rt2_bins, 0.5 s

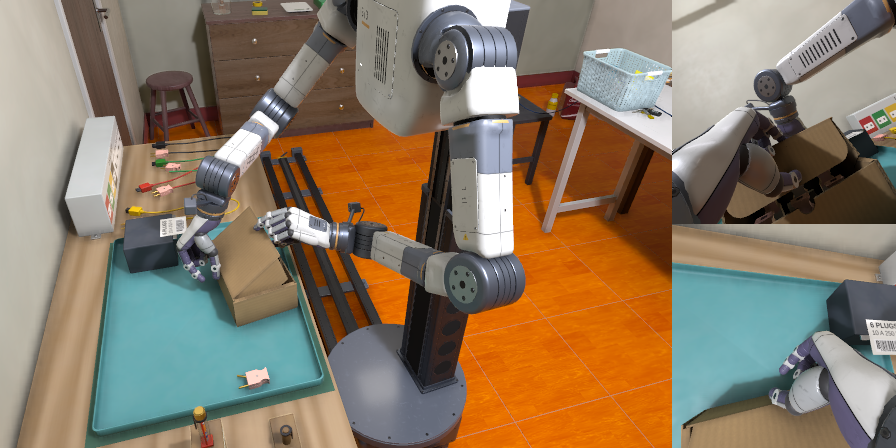R 507 15 63, -18 42 -89, 80 -46 -38, 11, tips 16 28 125, 15 65 125, 7 44 74, -10 40 66, -22 39 59. L 368 9 131, 78 -38 -50, -50 9 -86, 25, tips 16 -19 125, 15 -76 126, 6 -43 75, -10 -40 66, -21 -39 59. Base. Camera 540 865 792, -29 -75 -59, -94 35 1

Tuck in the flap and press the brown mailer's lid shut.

0 128 128 128 128 128 128 223 128 128 127 128 128 128 128 128 128 128 128 128 128 128 128 118 129 114 127 140 127 180 127 130 127 128 128 128 128 128 128 128 128 128 128 128 128 128 128 128
